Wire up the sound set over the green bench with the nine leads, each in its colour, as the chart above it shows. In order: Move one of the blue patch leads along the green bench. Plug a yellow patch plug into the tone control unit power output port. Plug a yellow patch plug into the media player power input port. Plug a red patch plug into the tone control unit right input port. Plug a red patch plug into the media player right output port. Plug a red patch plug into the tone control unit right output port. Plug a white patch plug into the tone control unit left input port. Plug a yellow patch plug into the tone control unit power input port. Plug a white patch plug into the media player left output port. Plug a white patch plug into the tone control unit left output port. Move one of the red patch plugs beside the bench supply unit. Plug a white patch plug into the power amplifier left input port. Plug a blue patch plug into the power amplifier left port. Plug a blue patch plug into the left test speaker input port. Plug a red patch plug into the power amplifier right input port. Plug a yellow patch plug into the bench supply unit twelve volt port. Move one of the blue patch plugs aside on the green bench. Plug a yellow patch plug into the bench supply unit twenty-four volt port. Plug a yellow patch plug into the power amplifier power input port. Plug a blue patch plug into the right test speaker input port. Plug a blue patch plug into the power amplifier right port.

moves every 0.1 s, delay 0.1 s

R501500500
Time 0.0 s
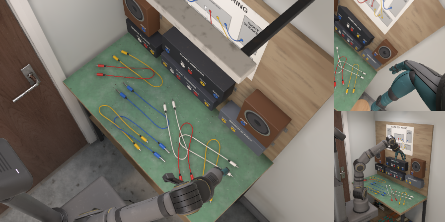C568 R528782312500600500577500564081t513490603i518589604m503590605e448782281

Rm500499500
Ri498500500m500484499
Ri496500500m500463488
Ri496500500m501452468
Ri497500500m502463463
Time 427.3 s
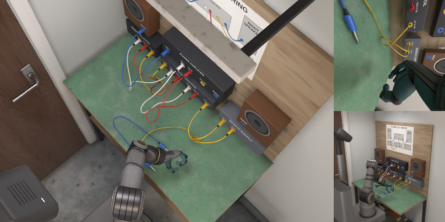C568 R512879347543574448579498562010t515524590i515555591m506537563e471787299

B500526500
B499541499
B499548499
B499547499
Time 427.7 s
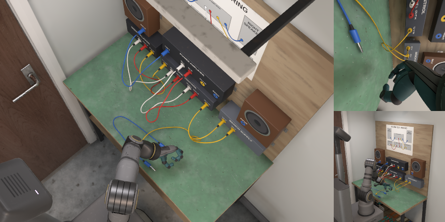C568 R506879354543574448579498562010t515524590i515555591m506537563e464787306

B500537500
B500522500
hold
hold
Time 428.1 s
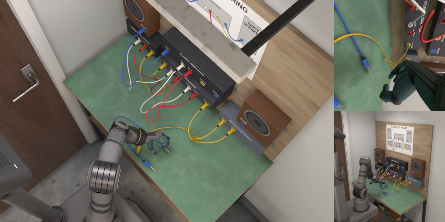C568 R494879366543574448579498562010t515524590i515555591m506537563e454786317

hold
hold
hold
hold
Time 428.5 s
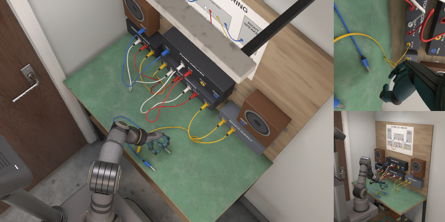C568 R495879366543574448579498561010t515524590i515555591m506537563e454787317

hold
R498500500500503500500
R495501500500507500500
R491501501500511500500
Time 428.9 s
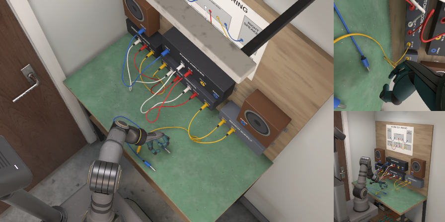C568 R494879366542574447580498560010t515524590i515555591m506537563e454787318

R488502501499514501500
R485502502499517501500
R482503502499520501500
R481503501500522500500
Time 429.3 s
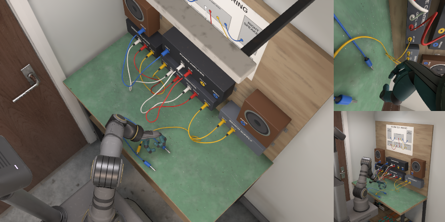C568 R489879366531574440589499545010t515524590i515555591m506537563e455789322

R481503502500522500500
R483503502499522501500
R484502504499522501500
R483502509499523501500
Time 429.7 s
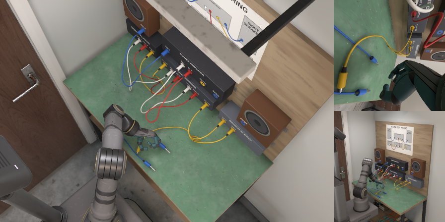C568 R482881367514574434598499519010t515524590i515555591m506537563e457794329

R480502514500523501500
R480503518500522501500
R483505519499520501500
R488512517499515500500
